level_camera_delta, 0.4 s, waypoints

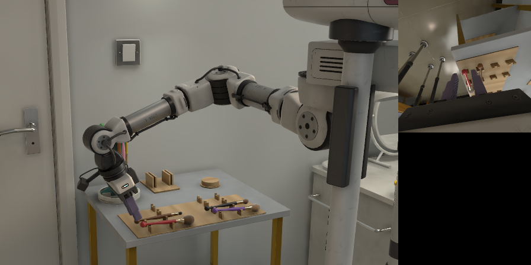R -164 511 1249, 34 92 18, -44 -1 90, 30. Camera 1377, 0 23 97, 100 -1 0

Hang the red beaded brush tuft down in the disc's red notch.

R514531505500499497500
